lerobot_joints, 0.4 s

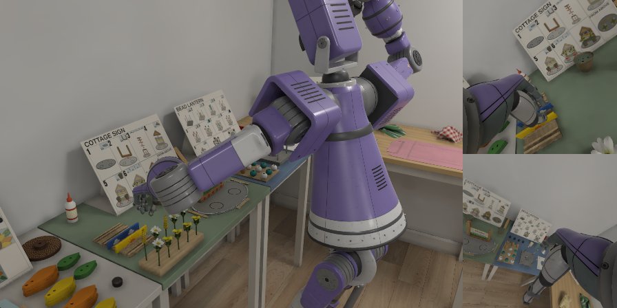R joints 136 82 -63 109 -82 113 -152, 301 -383 588, 0 0 -100, 100 0 0, 96, tips 15 -12 123, 21 106 124, 4 106 125, -13 107 122. L joints 43 65 -56 105 21 -54 71, 475 337 103, 11 2 -99, -96 -26 -11, 12, tips 15 -33 124, 24 -61 126, 6 -61 125, -10 -40 66. Torso joints 521. Base. Camera -567 930 799, 67 -63 -39, -68 -73 0
{"right_j1.pos": 136.2, "right_j2.pos": 82.5, "right_j3.pos": -63.5, "right_j4.pos": 109.3, "right_j5.pos": -82.0, "right_j6.pos": 112.6, "right_j7.pos": -151.7, "right_grip.pos": 100, "right_thumb_x.pos": 15.0, "right_thumb_y.pos": -12.0, "right_thumb_z.pos": 123.1, "right_index_x.pos": 21.1, "right_index_y.pos": 105.7, "right_index_z.pos": 124.2, "right_middle_x.pos": 4.0, "right_middle_y.pos": 106.3, "right_middle_z.pos": 125.3, "right_ring_x.pos": -12.5, "right_ring_y.pos": 106.7, "right_ring_z.pos": 121.6, "left_j1.pos": 42.8, "left_j2.pos": 64.7, "left_j3.pos": -56.2, "left_j4.pos": 105.4, "left_j5.pos": 20.5, "left_j6.pos": -53.9, "left_j7.pos": 71.3, "left_grip.pos": 13, "left_thumb_x.pos": 14.5, "left_thumb_y.pos": -33.4, "left_thumb_z.pos": 124.1, "left_index_x.pos": 23.8, "left_index_y.pos": -60.8, "left_index_z.pos": 125.8, "left_middle_x.pos": 5.9, "left_middle_y.pos": -60.8, "left_middle_z.pos": 125.3, "left_ring_x.pos": -10.1, "left_ring_y.pos": -40.4, "left_ring_z.pos": 66.2, "t1.pos": 521.2, "forward.pos": 0.0, "left.pos": 0.0, "turn_left.pos": 0.0}

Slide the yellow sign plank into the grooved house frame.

{"right_j1.pos": 136.2, "right_j2.pos": 82.5, "right_j3.pos": -63.5, "right_j4.pos": 109.3, "right_j5.pos": -82.0, "right_j6.pos": 112.6, "right_j7.pos": -151.7, "right_grip.pos": 100, "right_thumb_x.pos": 14.9, "right_thumb_y.pos": -12.0, "right_thumb_z.pos": 123.1, "right_index_x.pos": 21.1, "right_index_y.pos": 105.6, "right_index_z.pos": 124.3, "right_middle_x.pos": 3.9, "right_middle_y.pos": 106.3, "right_middle_z.pos": 125.3, "right_ring_x.pos": -12.6, "right_ring_y.pos": 106.7, "right_ring_z.pos": 121.6, "left_j1.pos": 39.2, "left_j2.pos": 64.9, "left_j3.pos": -56.0, "left_j4.pos": 92.1, "left_j5.pos": 20.3, "left_j6.pos": -39.8, "left_j7.pos": 68.9, "left_grip.pos": 13, "left_thumb_x.pos": 14.6, "left_thumb_y.pos": -33.6, "left_thumb_z.pos": 124.1, "left_index_x.pos": 23.9, "left_index_y.pos": -60.8, "left_index_z.pos": 125.8, "left_middle_x.pos": 5.4, "left_middle_y.pos": -60.4, "left_middle_z.pos": 125.3, "left_ring_x.pos": -10.1, "left_ring_y.pos": -40.4, "left_ring_z.pos": 66.3, "t1.pos": 521.1, "forward.pos": 0.0, "left.pos": 0.0, "turn_left.pos": 0.0}
